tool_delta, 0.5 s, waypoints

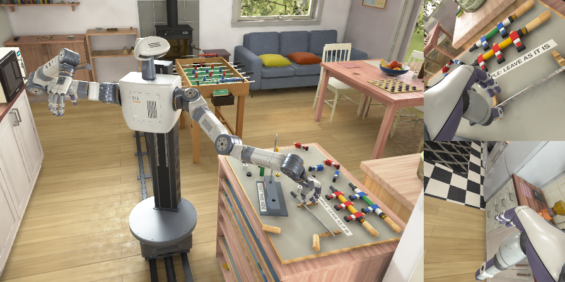R -630 576 1295, 0 100 0, -18 0 -98, 96, tips 15 -12 123, 21 106 124, 4 106 125, -13 107 122, -28 104 102. L 421 860 1026, 1 100 1, -93 1 -38, 24, tips 15 -27 124, 24 -66 125, 6 -67 125, -10 -40 66, -21 -40 59. Base. Camera 932, 1 49 87, 100 -2 0

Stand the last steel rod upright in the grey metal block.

R500500500 L502499540500500500500t500501500i500500500m500500500r500500500l500500500 B500500500
